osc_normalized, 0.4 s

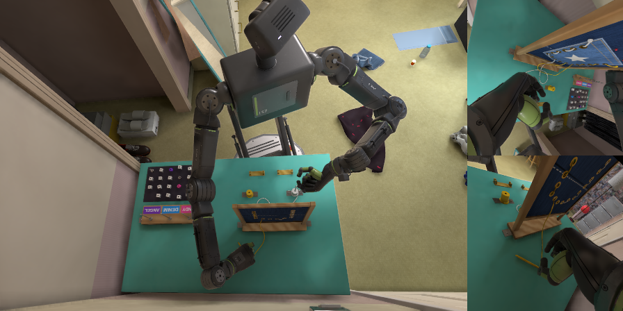R 519 -292 68, -9 6 -99, -28 96 8, 5, tips 18 33 106, 18 61 108, 7 44 75, -10 40 66, -21 39 59. L 346 -11 217, -58 -79 -20, -59 23 77, 5, tips 18 -32 107, 18 -62 108, 6 -43 74, -10 -41 66, -22 -40 59. Base. Camera 636 -207 1206, -42 0 -91, 30 94 -14

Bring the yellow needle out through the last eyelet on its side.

[0.001, 0.002, -0.235, 0.000, 0.000, 0.000, 0.90, 0.000, 0.000, 0.000, 0.000, 0.000, 0.000, 0.000, 0.000, 0.000, 0.000, 0.000, 0.000, 0.000, 0.000, 0.000, 0.005, -0.001, -0.233, 0.000, 0.000, 0.000, 0.89, 0.000, 0.000, 0.000, 0.000, 0.000, 0.000, 0.000, 0.000, 0.000, 0.000, 0.000, 0.000, 0.000, 0.000, 0.000, 0.000, 0.000, 0.000]
